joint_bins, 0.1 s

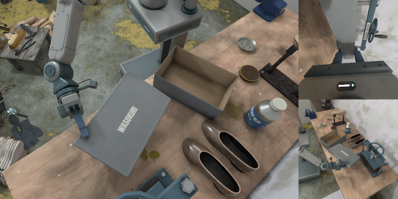R joints -15 68 35 60 67 39 -36, 642 561 164, 4 97 -24, -14 24 96, 34. Torso joints 568. Camera 565 781 733, -25 -36 -90, -87 50 4

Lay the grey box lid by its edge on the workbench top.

125 132 128 125 131 114 124 71 128
